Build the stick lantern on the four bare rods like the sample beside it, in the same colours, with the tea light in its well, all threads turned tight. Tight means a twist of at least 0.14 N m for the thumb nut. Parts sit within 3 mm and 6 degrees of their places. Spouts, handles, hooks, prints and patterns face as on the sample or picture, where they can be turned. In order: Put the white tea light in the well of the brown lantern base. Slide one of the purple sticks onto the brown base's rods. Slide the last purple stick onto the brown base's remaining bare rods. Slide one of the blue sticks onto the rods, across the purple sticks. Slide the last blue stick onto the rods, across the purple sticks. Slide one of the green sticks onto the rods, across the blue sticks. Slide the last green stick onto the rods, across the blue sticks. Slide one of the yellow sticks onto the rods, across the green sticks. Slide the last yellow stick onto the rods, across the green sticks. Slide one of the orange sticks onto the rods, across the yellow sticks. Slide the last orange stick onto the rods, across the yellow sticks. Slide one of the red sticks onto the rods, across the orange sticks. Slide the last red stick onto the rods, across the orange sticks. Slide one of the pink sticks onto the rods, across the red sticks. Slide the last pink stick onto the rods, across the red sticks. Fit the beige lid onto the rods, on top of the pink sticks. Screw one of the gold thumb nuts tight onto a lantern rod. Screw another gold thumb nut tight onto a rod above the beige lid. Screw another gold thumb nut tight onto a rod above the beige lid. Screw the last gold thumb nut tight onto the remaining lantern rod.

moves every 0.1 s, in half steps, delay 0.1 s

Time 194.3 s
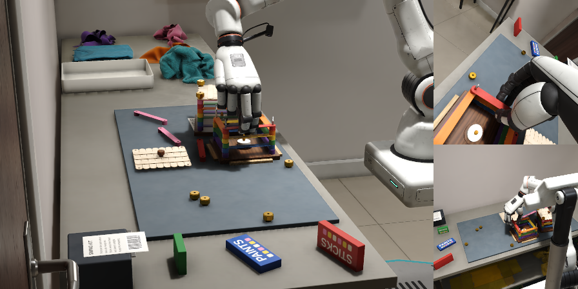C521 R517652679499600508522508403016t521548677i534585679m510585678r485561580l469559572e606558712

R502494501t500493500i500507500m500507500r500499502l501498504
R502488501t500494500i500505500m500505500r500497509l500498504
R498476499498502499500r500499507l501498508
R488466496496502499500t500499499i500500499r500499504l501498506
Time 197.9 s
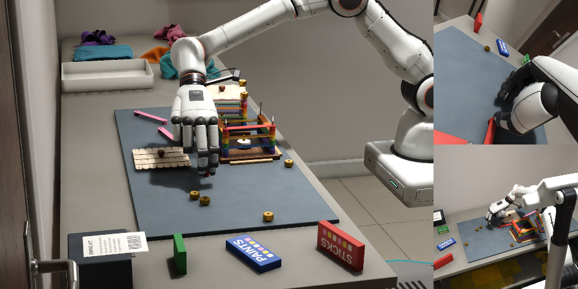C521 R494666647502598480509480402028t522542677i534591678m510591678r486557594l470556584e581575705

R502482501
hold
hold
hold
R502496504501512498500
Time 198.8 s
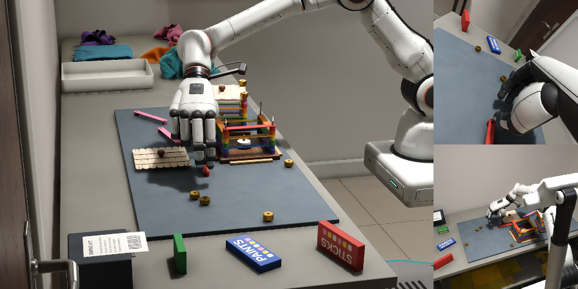C521 R493663648502598482491483402028t522542677i534591678m510591678r486557594l470556584e586570706

R501498518510568493500t499500500
R501500516512564494500
R501500513511560495500
R502500511510552497500
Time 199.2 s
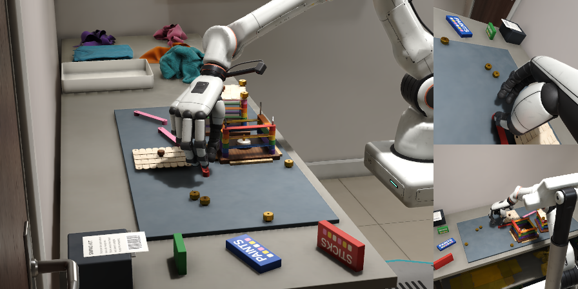C521 R493663652503599489444492417028t521542677i534591678m510591678r486557594l470556584e599561706

R501500513508546499500
R500498510510542500500
R501498508509538501500
R501498508507534500500
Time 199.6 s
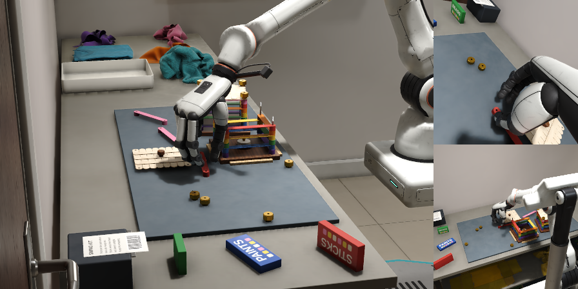C521 R493664654503600493418498442028t521542677i534591678m510591678r486557594l470556584e607558705

R501500508507532500500
R500498507507530500500
R501498506507530500500
R501500508507530500500
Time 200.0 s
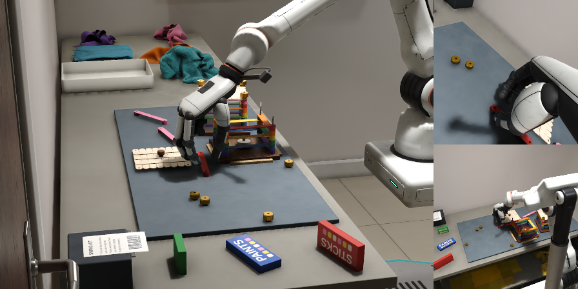C521 R493664656502600497407501464028t521542677i534591678m510591678r486557594l470556584e610557704

R501502508506528502500
R501506506504520501500
R500510503504514501500
hold
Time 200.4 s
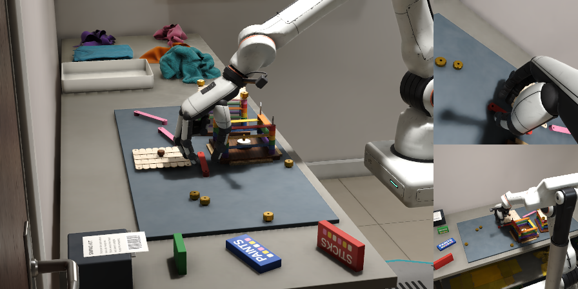C521 R493665657502600499401502483028t521542677i534591678m510591678r486557594l470556584e611556702

R500502503502502501500
hold
hold
R502510501
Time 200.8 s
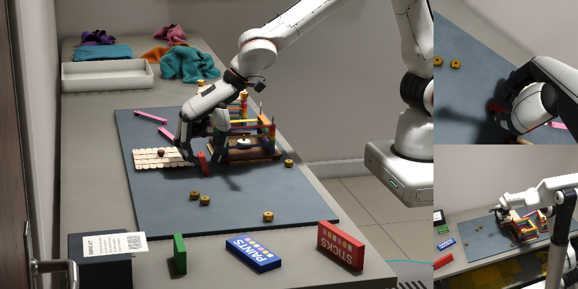C521 R493666657501600500401501487028t521542677i534591678m510591678r486557594l470556584e611557702

R502522501
R503526502
R503518502
R503508502
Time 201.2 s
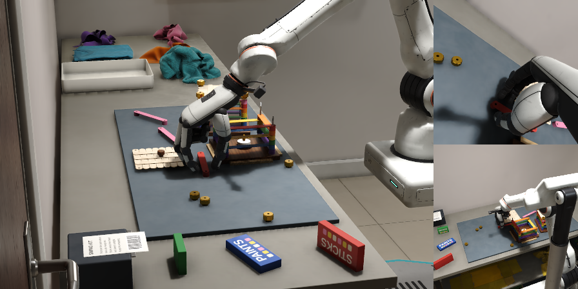C521 R493670657501600501401501487028t521542677i534591678m510591678r486557594l470556584e609557701

R502502501
Rm499501500
R502500501
Rt500504500i500498501m500497500
Rt501506500i500496501m500495500
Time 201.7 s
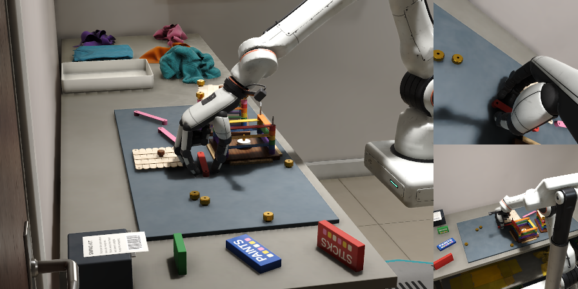C521 R493671657501600501401501487028t521542677i534591678m509591678r486557594l470556584e609558701

Ri500495500m500495500
Rt500505500i500493500m500494500
Rt500505500i499492499m500495500
Rt500505500m500494500
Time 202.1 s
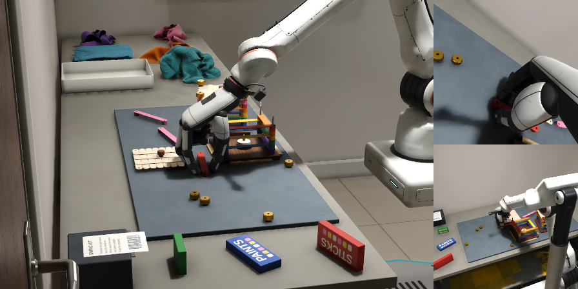C521 R492671657501600500401501487016t522548677i534587679m509585678r486557594l470556584e609557701

Rt500501499i499496499m500499499
Rt500505498i499496499m500498499r500500499
Rt501509497i499495498m500496498r500500496l500500497
Rt501512497i499494498m500495498l501500496
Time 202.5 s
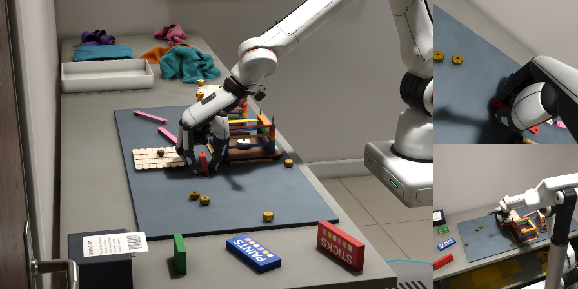C521 R492671657501600500401501487014t521549677i534584679m509583678r486557593l470556584e609557701

Rt501511497r500500496
R503498502i499494498r500500496l501501496
R503494502r500501496
R502486501r500501496l500501497
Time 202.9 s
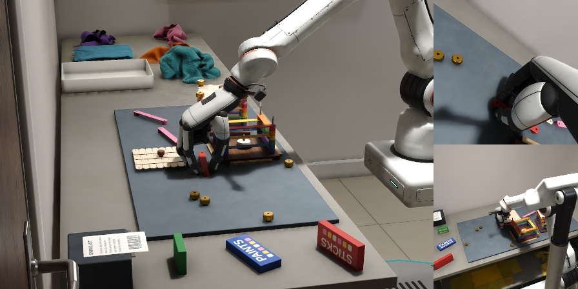C521 R493671657501600501401501487012t522550677i534584678m509583678r486557588l470557579e609557701

R500482500m499495497r500501496l500501497
R502486501
Rr500501496l500501497
hold
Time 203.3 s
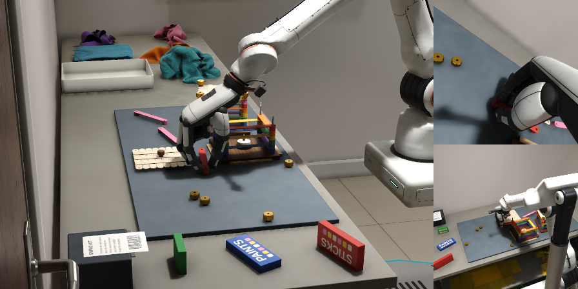C521 R493669657501600501401501487012t522550677i534583678m509583678r486558583l470558576e610557701

Rm500495498r499501497l500501497
R500496503
R501480506500502500500t500510497r499502498
R503458510500508500500
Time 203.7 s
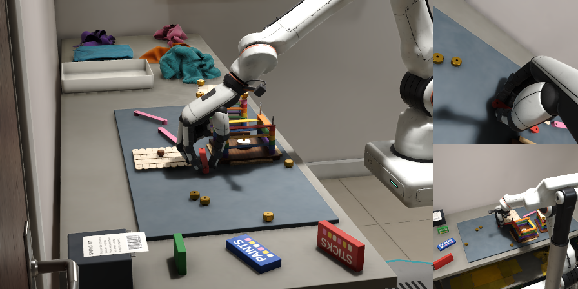C521 R493668657501600501401502487012t522550677i534583678m509583678r486559580l469559573e610557701

R506426522500518500500
R508406536500528500500
R511404553500542500500
R515418568501554498500
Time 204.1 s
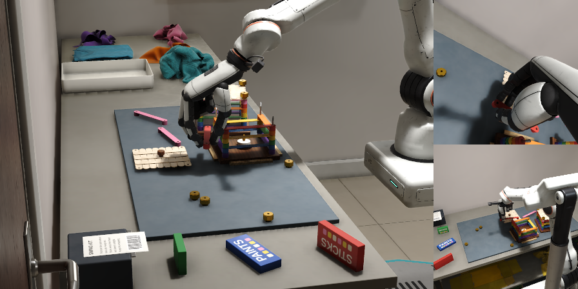C521 R494652663501600500400501503012t521550677i534583678m509583678r485560579l469559572e617554704

R515438578501562498500
R516454583501566498500
R518470587503570500500
R518480587504570498500
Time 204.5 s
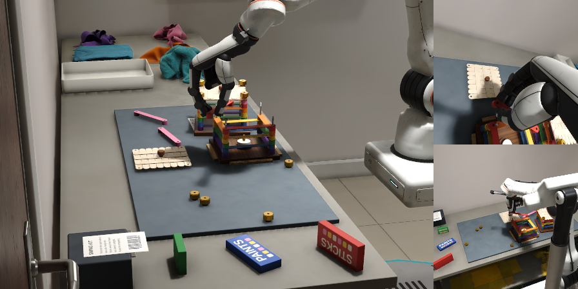C521 R497640679501600498412502548012t521550677i534583678m509583678r485560579l469559572e623553706

R518490587502570497500
R518496587502570497500
R516496583502568497500
R515498578502562497500
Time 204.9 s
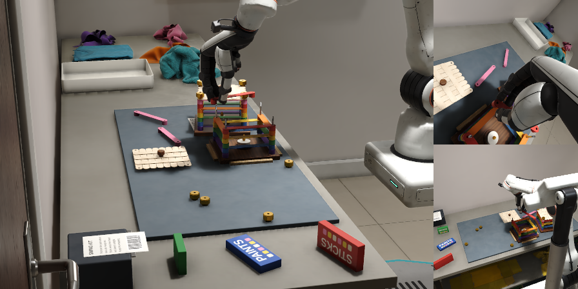C521 R501638698500600497448502585012t521550677i534583678m509583678r485560579l469559572e621553707

R512500558502546497500
R507502538502530497500
R504502518502516497500
hold
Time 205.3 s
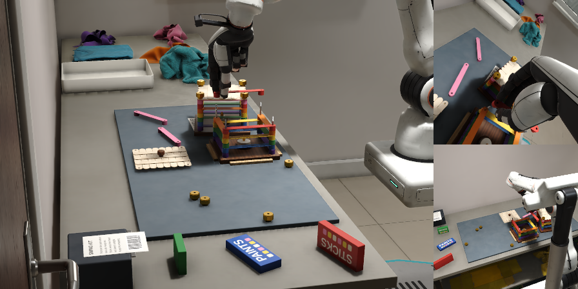C521 R503638709500600497476503597012t521550677i534583678m509583678r485560579l469559572e615555707

hold
hold
R500510493498500499500
R499520487497502498500
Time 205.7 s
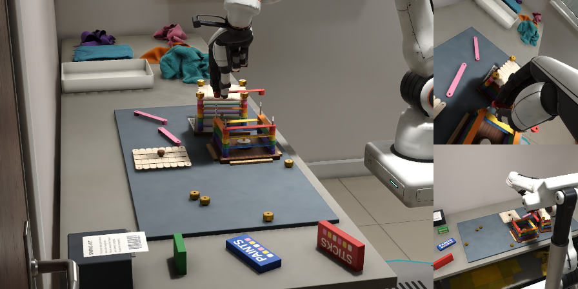C521 R503638709501600498477503597012t521550677i534583678m509583678r485560579l469559572e614555706

R499518492
R500508500
R501506506
R501506506
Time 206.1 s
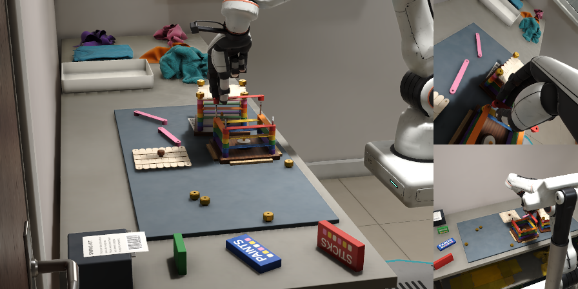C521 R503642707502600496478504597012t521550677i534583678m509583678r485560579l469559572e612556706

R501506506
R502506504
R502508501
R503508500
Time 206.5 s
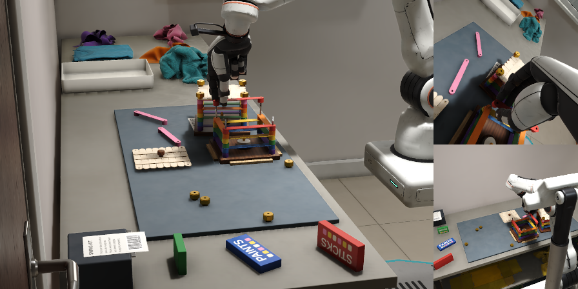C521 R503643708502600496478504597012t521550677i534583678m509583678r485560579l469559572e612556706

Rt502510497i500496499r500501500
hold
hold
R502512501
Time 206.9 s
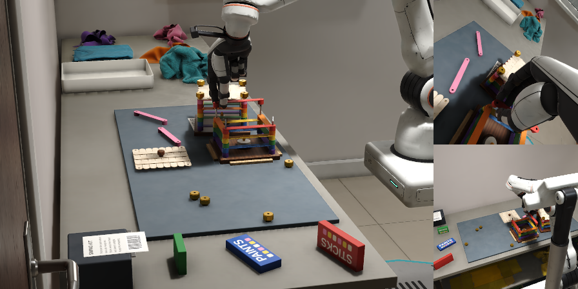C521 R503644708502600496478504597012t522550676i534584678m509583678r486561580l469559572e612556706

R502526501
R502532501
R500526503
R502516501
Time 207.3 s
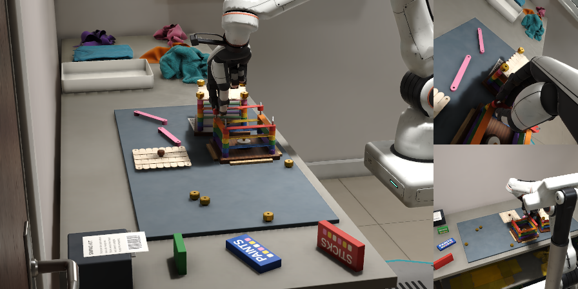C521 R503650708502600496478504597012t522550676i534584678m509583678r486561580l469559572e611556705

hold
hold
hold
Rt500505498i499498499m500497499
R502500501t499500500i500499500m500499500
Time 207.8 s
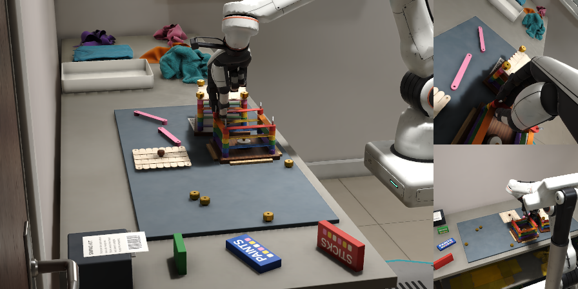C521 R503651708502600496478504597012t522550676i534584678m509583678r486561580l469559572e610556705

R502502501t500499500i500501500m500501500
R502502501t500499500i500502500m500502500
Rt501498500i500503500m500503500
Rt500498500i500503500m500503500
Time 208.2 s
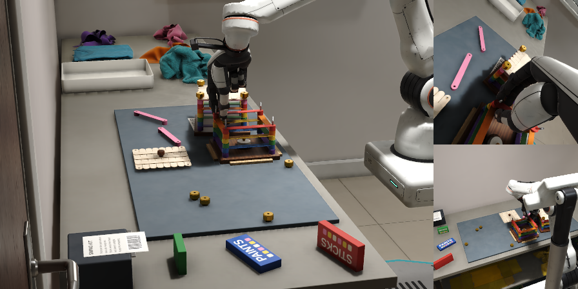C521 R503652708502600496478504597016t521548677i534585678m509585678r486561580l469559572e610557705

R502494501t500495500i500506500m500505500r500500504l501498504
R502488501r500499506l500498505
R500474503m500503500r500498505l501498508
R498462503500494500500r500498508l501498506
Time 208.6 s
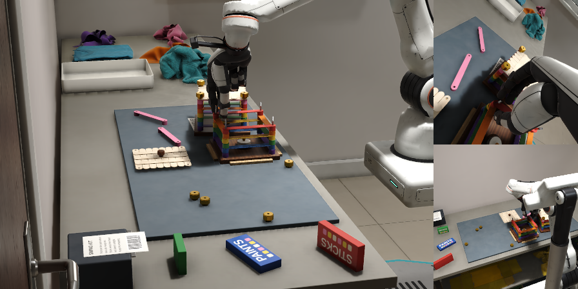C521 R503650708502600496478504597026t521543677i534591678m509590678r486560584l469557576e610556705

R488452506499480502500t500499500i499500500m500501500r500500505l500500504
R479452509499466502500r500501504l500500502
R465464514500450503500r500500503l501500503
R457480515500438503500l501500502
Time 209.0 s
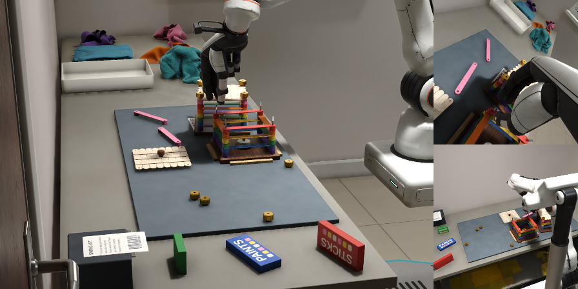C521 R499641709502600496460504591028t521542676i533591678m509591678r486559590l469556582e614555707

R453496517500432503500l501500502
R453508517499432504500r500499501l500500501
R454516516498434506500r500499501
R457522515498438506500r500499501
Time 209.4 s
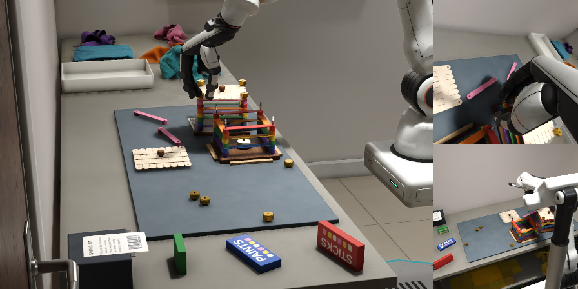C521 R488641713504600498421504561028t521542676i533591678m509591678r486558593l470556584e617554710

R462524515499444504500
R467522515499450504500
R469518515498458506500
R472516512499462504500
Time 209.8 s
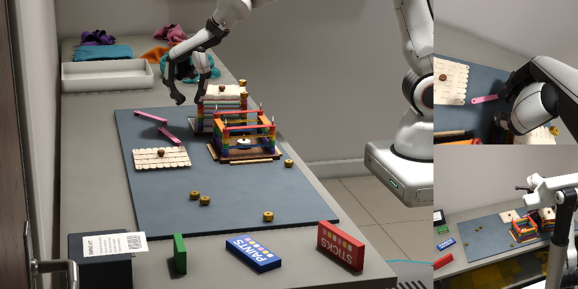C521 R480646716503600500403503524028t521542676i533591678m509591678r486557594l469556584e613555713

R474514508499464504500
R476516510499464502500
R477516511499464502500
R476518510497464500500
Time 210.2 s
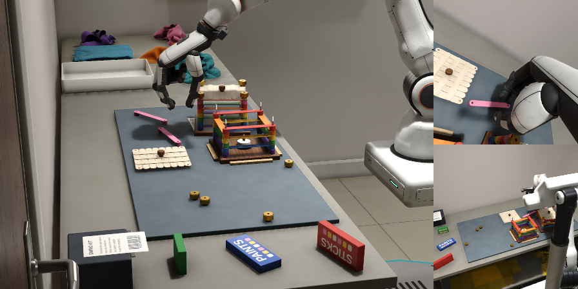C521 R474649718502600501400502496028t521542676i533591678m509591678r486557594l469556584e607557716

R474524508496464502500
R473532510499462502500
R476546510499464502500
R479558509497468500500
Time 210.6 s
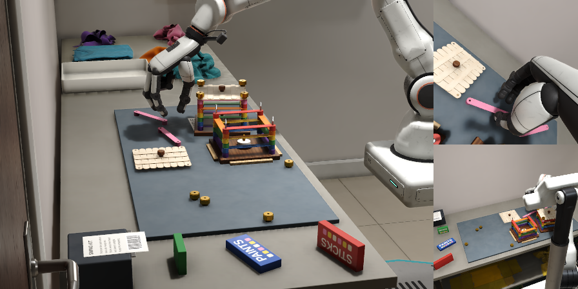C521 R468655720501600502405502468028t521542676i533591678m509591678r486557594l469556584e598562720

R486558505497478500500
R493544502499488502500
R500522500
hold
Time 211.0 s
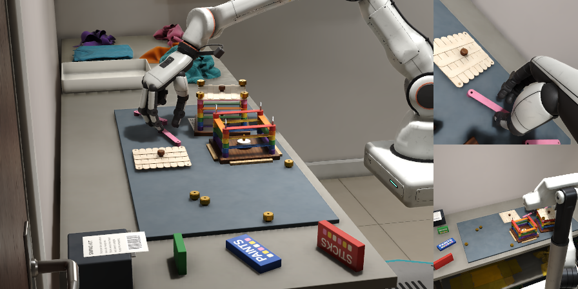C521 R465666721501600502411502455028t521542676i533591678m509591678r486557594l469556584e589568723

hold
hold
hold
R501498498
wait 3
R503510500
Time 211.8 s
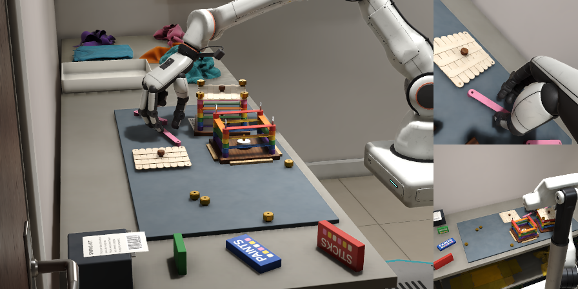C521 R465667721501600501411501455028t521542676i533591678m509591678r486557594l469556584e589568723

R501522498498500499500
R501526498
R502518501500500500500
R503508500
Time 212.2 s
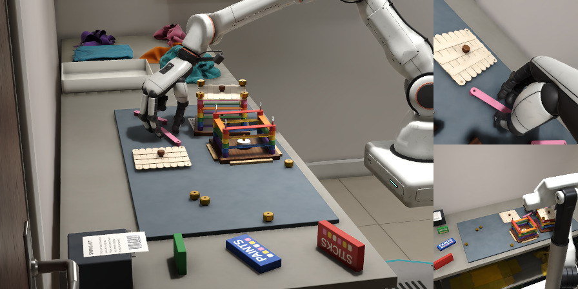C521 R465670720502600501411502455028t521542676i533591678m509591678r486557594l469556584e587569723

hold
hold
Rt500505500i500495500m500495500
R502500501
Ri500494500m500495500
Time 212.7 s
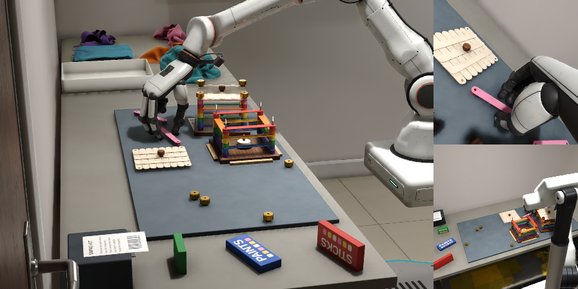C521 R465671720501600501411502455026t521543677i533590678m509590678r486557594l469556584e587570723

Rt500504500i500493499m500495500
Rt500504500i500493499m500495500
Rt500504500i500493499m500495500
Rt500501500i500499500m500499500
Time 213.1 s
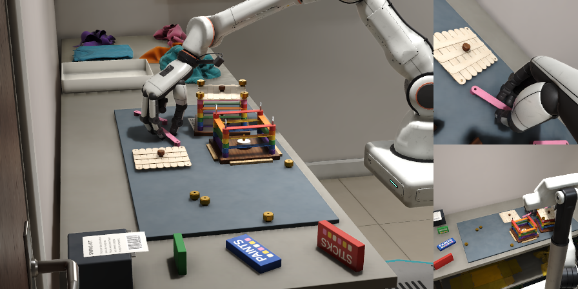C521 R465671721501600501411501455015t521548677i534584678m509584678r486557594l469556584e587570723

Rt500504498i499498499m500498498r500500499l501500499
Rt501509497i499497499m499496498r500500496l501500496
Rt501511497i499495499m499495498
Ri499495498r500500496l501501496
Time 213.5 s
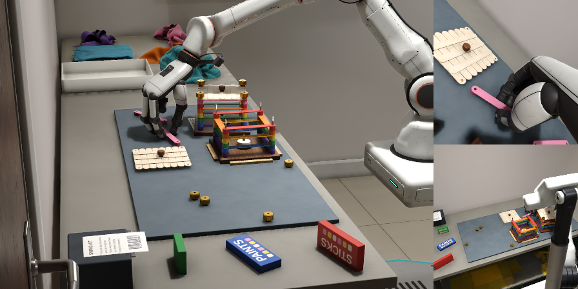C521 R465671720501600501411502455013t521549676i534583678m509583678r486557592l470556583e587570723

R503496500m500495498r500500496l501501496
R503490500i499495498r500500496
R503482500r500501496l500501497
R502482501r500501496l500501497
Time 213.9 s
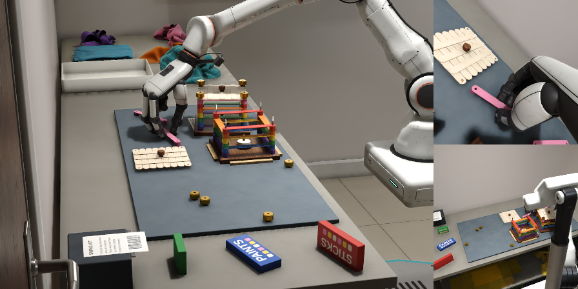C521 R465671720502600501411502455012t522549676i533583678m509583678r486557587l470557578e587569723

hold
Rr499501496l500501497
hold
hold
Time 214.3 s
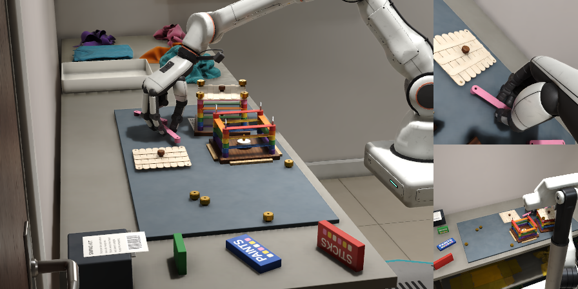C521 R465669721502600501411502455012t522549676i533583678m509583678r486558583l470558575e588569723

R505484496r500502498l500501498
R511466491500502500500
R529442481500506500500
R547428470502508501500
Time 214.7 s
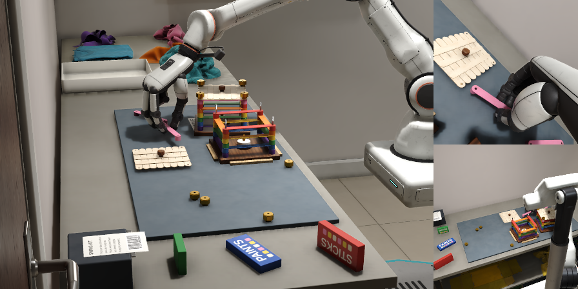C521 R466666720502600501410502456012t522549676i533583678m509583678r486560580l469560572e590568723

R565424456502512501500
R576428447500514500500
R583432444500514500500
R584436442501514498500
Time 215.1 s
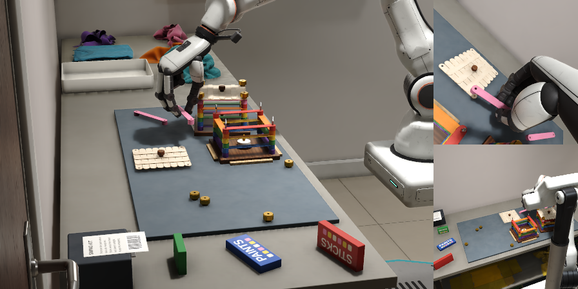C521 R478651711500600501407500464012t522549676i533583678m509583678r486560579l469560572e607558717

R584446442501516498500
R578460448501514498500
R558478461501510498500
R539490474500506497500
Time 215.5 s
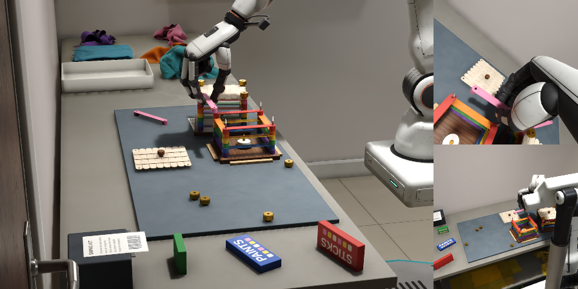C521 R495639699499600501403499474012t522549676i533583678m509583678r486560579l469560572e628551713

R518496489
hold
R500500500
hold
